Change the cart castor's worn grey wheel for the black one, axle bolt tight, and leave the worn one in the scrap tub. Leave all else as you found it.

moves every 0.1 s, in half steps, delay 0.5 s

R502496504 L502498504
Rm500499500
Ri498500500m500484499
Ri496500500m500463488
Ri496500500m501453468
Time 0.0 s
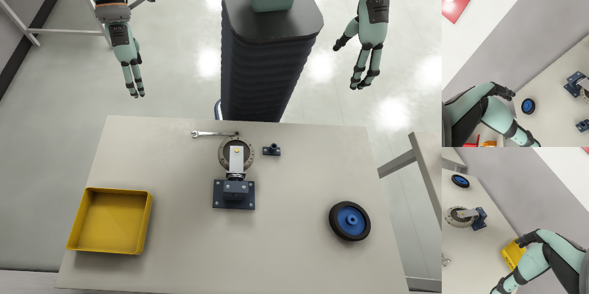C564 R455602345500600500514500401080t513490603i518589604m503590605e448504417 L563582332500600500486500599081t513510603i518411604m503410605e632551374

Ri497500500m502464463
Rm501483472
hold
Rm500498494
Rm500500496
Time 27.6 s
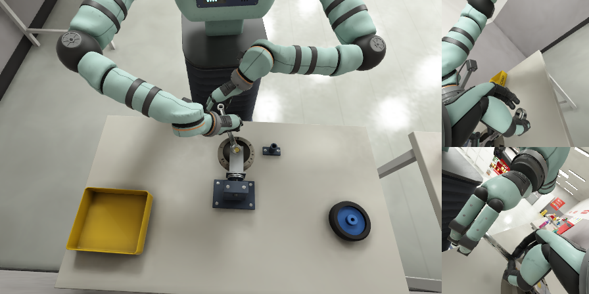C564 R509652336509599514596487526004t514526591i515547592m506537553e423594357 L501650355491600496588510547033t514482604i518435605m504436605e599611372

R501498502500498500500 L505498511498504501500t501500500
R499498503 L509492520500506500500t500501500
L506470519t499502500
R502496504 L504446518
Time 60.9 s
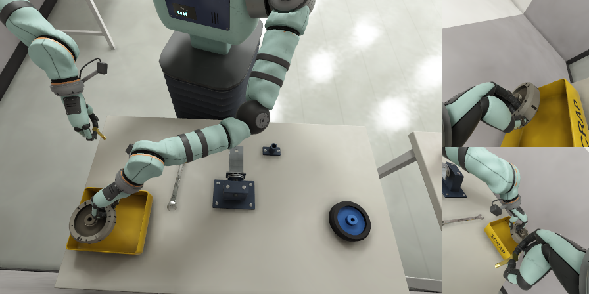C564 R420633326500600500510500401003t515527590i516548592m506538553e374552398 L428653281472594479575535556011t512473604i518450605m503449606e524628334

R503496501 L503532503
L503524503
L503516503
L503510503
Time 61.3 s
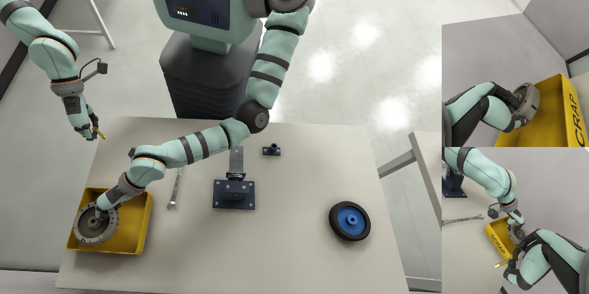C564 R420633326500600500510500401003t515527590i516548592m506538553e374552398 L428659280472594480575535556010t512473604i518450605m503449606e524630335

Lt501475489m501508496
L503498501
L503496501
Lt500475489i503518492
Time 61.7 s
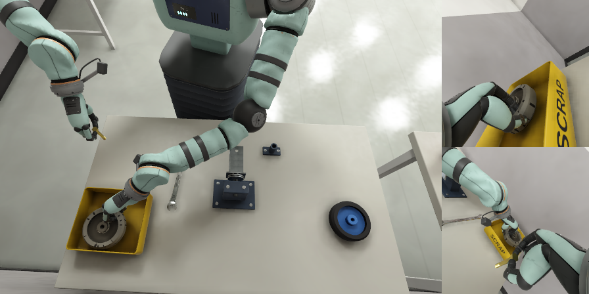C564 R420633326500600500510500401003t515527590i516548592m506538553e374552398 L428668280472594479575535556010t514473605i513450604m503451605e522631337

L503498501t499481493i503515494m501506497
Lt500493498i501505498m500502499
L503498503t501500500i499499500m500499500
Lt501501500i498499500
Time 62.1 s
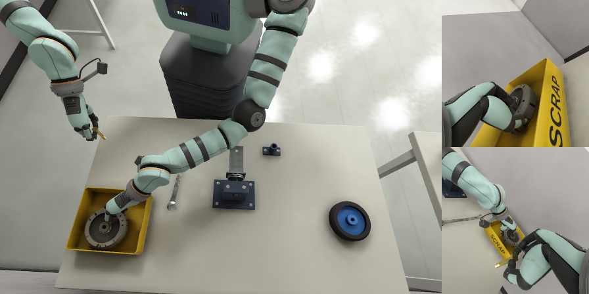C564 R420633326500600500510500401003t515527590i516548592m506538553e374552398 L428670280472594479575535556010t514473604i513450604m503451605e522632337

L503494501t501501500i499498500m500498500
L503478501t500502500i499498500m500498500
L503460501t500504500i500496500m500494500
L505438502t499504500i501497500
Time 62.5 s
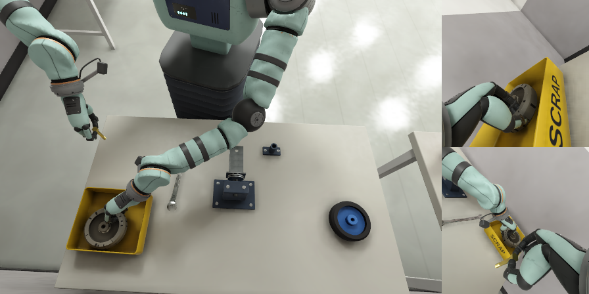C564 R420633326500600500510500401003t515527590i516548592m506538553e374552398 L428671279472594479575535556011t513474605i515450605m503451605e522631337

L515422504t499502499i502497500
L545428504500498500500t499500500i503499501
L578444503498496501500
L597464503i503499500
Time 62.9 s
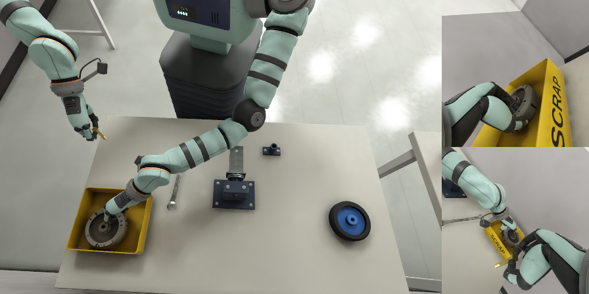C564 R420633326500600500510500401003t515527590i516548592m506538553e374552398 L428669279472594479575535556015t514476605i513447605m503448605e522631337

L606482503501498502500
L608490502501498502500
L608492502e597504507
L606492503500498500500e597496512
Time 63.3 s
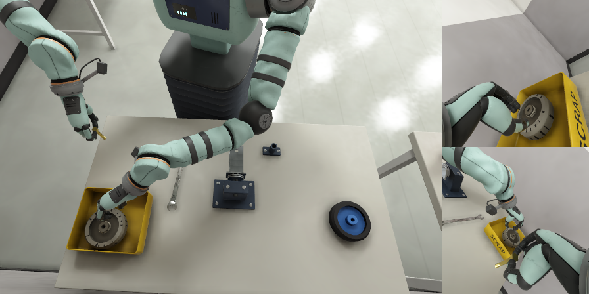C564 R420633326500600500510500401003t515527590i516548592m506538553e374552398 L430656280472594479575535556022t513479604i514444605m503444605e528631335

L606492503500496500500
L607492505
L609492504500498500500
L608492502499496503500
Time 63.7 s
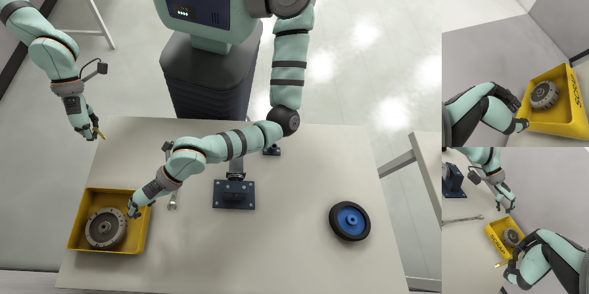C564 R420633326500600500510500401003t515527590i516548592m506538553e374552398 L454650280471593477573537558023t513478605i518443605m503443605e548635335

L608492502
L606492503500498500500
L606492501500498500500
L606492503500496500500
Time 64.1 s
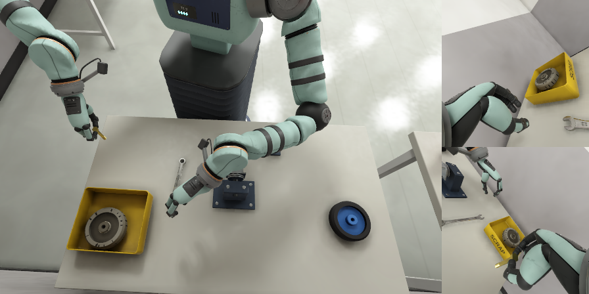C564 R420633326500600500510500401003t515527590i516548592m506538553e374552398 L478648280472593476572537559023t513478605i518443605m503443605e570634339

L605492504e570454544
L605490504500498500500e561450543
L605490504498498501500e557442545
L605490504498496501500e549444546
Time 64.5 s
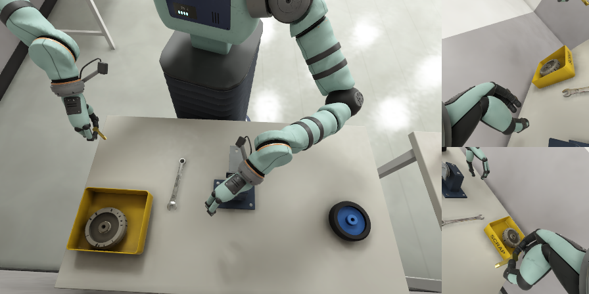C564 R420633326500600500510500401003t515527590i516548592m506538553e374552398 L501647280471592475570538560023t513478605i518443605m503443605e590628347

L604492502e540454546
L604492502500498500500e529474546
L605492504500496500500e519498548
L605490504
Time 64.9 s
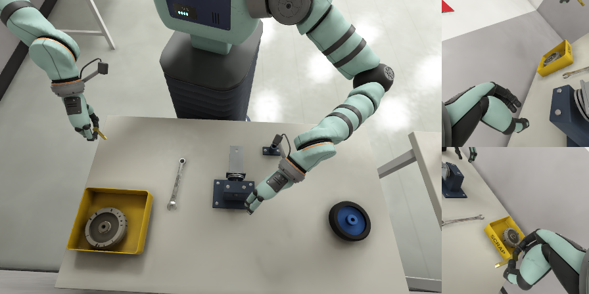C564 R420633326500600500510500401003t515527590i516548592m506538553e374552398 L525646280471592475569538561023t513478605i518443605m503443605e606617357

L605492504500498500500
R499498503 L605492504498496501500
L603492505
L603494505500498500500
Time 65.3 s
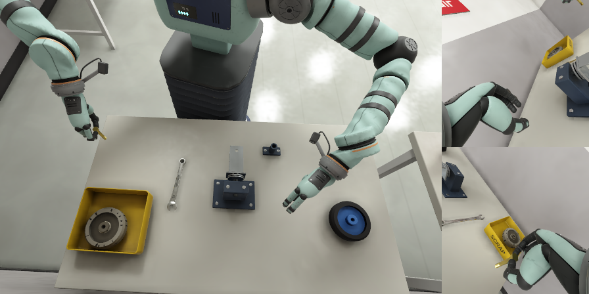C564 R420633326500600500510500401003t515527590i516548592m506538553e374552397 L548644280471592473567540562023t513478605i518443605m503443605e616607367

L603496505500498500500
L601508506500496500500
L592528505
L563560503
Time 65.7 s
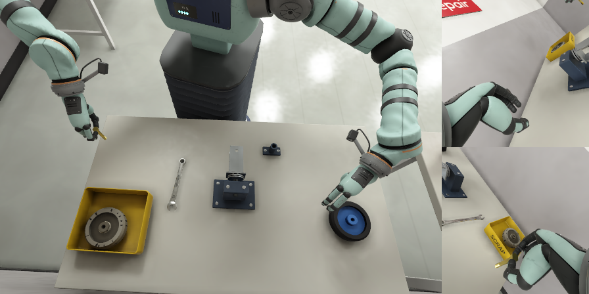C564 R420633326500600500510500401003t515527590i516548592m506538553e374552397 L572642281471591472565541564023t513478605i518443605m503443605e618610377

L531586501
L510586502
L500568504e483530490
L497536503
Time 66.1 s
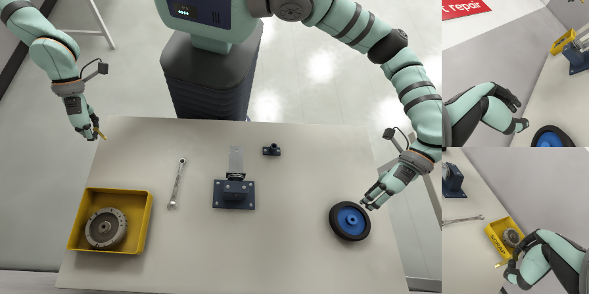C564 R420633326500600500510500401003t515527590i516548592m506538553e374552397 L592642281471591471564542564023t513478605i518443605m503443605e618613379

L497508503
hold
hold
hold
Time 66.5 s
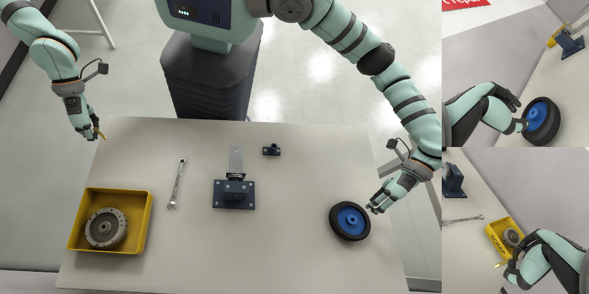C564 R420633326500600500510500401003t515527590i516548592m506538553e374552397 L604658281471591470564542565023t513478605i518443605m503443605e613621376

hold
hold
L496494502
hold
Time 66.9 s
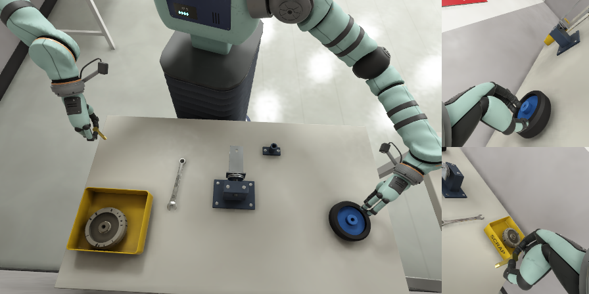C564 R420633326500600500510500401003t515527590i516548592m506538553e374552398 L604663281471591471564541565023t513478605i518443605m503443605e612623376

hold
hold
L498520505
L498540505
L498536505
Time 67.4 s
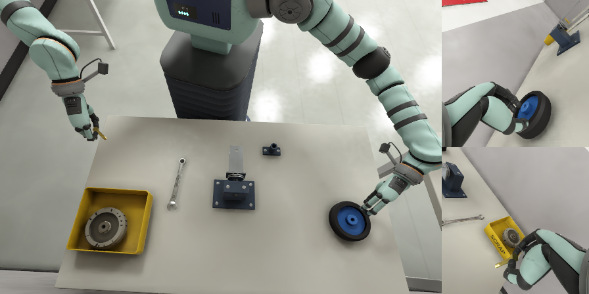C564 R420633326500600500510500401003t515527590i516548592m506538553e374552397 L604663281471591471564541565023t513478605i518443605m503443605e612623376

L499524503
L499510503
hold
L499496503
hold
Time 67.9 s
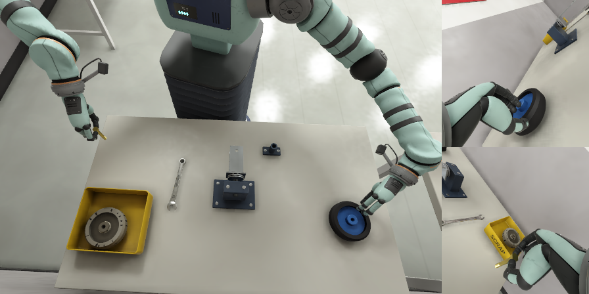C564 R420633326500600500510500401003t515527590i516548592m506538553e374552397 L604668281471591471564541565023t513478605i518443605m503443605e610625375

Lt500496500i500502501m500503500
Lt500494500i500504501m500505500
Lt500494500i500505500m500505500
Lt500494500i500507500m500506500
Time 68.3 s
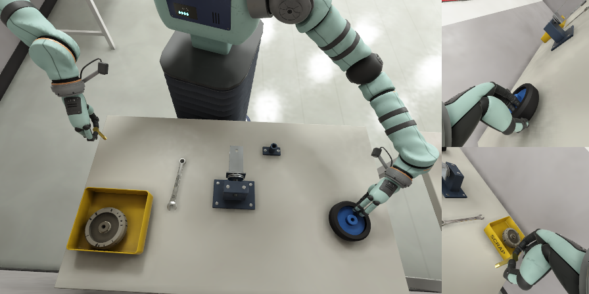C564 R420633326500600500510500401003t515527590i516548592m506538553e374552397 L604672282471591471564541565023t513478605i518443605m503443605e609627374

Lt500499499i500507499m501506499
Rt500505498 Li500501499m501507499
Lt500499499i500500499m500507499
Lm500507499
Lm500507499
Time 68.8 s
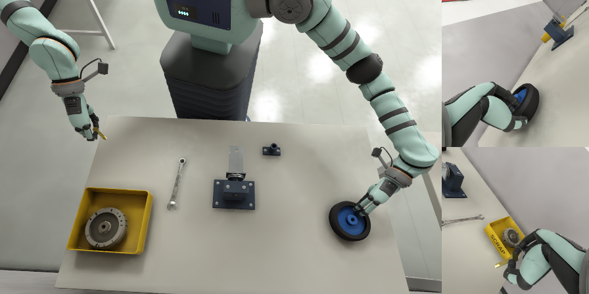C564 R420633326500600500510500401003t515527590i516548592m506538553e374552397 L604672281471591471564541565015t513474605i518447606m503446606e609627374

Lm500508498
Lt501487496i499505498m501505497
Lt502477492i499511496m501508495
L499496503t503470488i499516494m501510494
